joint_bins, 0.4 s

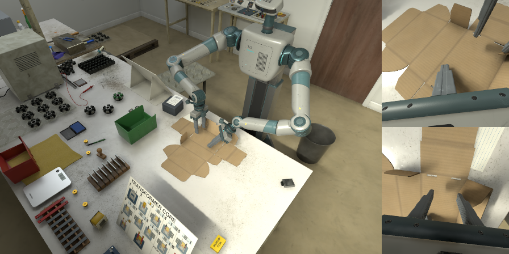R joints 70 32 -89 104 -109 78 -17, 564 -97 834, 4 11 -99, -100 0 -4, 63. L joints 65 34 -100 108 30 -45 51, 614 25 799, 46 -44 -77, -71 -71 -2, 0. Torso joints 746. Base. Camera 1480 620 2015, -53 -47 -71, -65 76 -1

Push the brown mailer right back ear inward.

135 111 134 65 153 133 79 239 128 128 128 128 128 128 128 0 128 128 128 128
